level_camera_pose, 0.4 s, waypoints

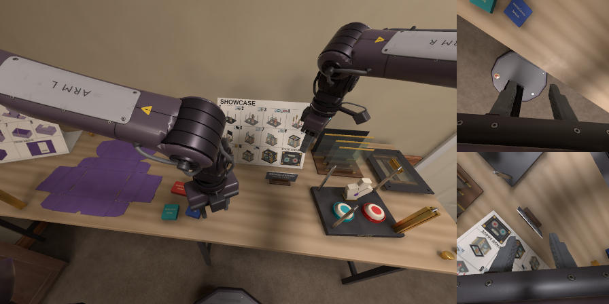R 254 374 398, 0 100 0, -66 0 -75, 48. L -36 424 202, 0 100 -1, 93 0 38, 48. Base. Head 3 46. Camera 642, 0 72 70, 100 0 0
R564594350500600500434500425048 L491606301500600499593500538048 B500500500 E500500

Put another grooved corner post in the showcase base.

R563593350500600500434500425048 L491606300 B503607562 E501500
